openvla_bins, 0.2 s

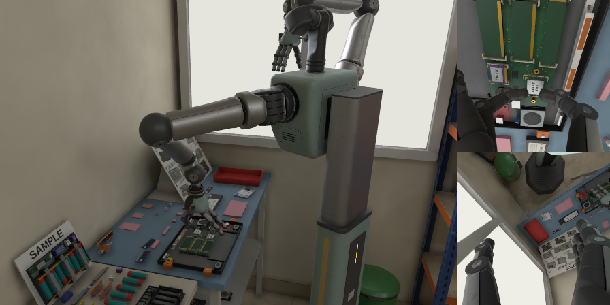R 255 -362 1575, 0 94 33, -70 24 -67, 126, tips 0 -75 145, 23 74 147, 0 74 147, -23 74 147. L -118 297 1444, 2 94 33, -97 -7 25, 15, tips 0 17 130, 23 -103 129, 0 -15 131, -23 -103 129. Base. Camera 790, 0 -94 -34

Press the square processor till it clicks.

128 128 128 128 128 128 255 128 128 128 128 128 128 128 128 128 128 128 128 128 129 128 129 127 130 30 128 130 127 128 129 129 128 131 127 128 128 128 128 128 128
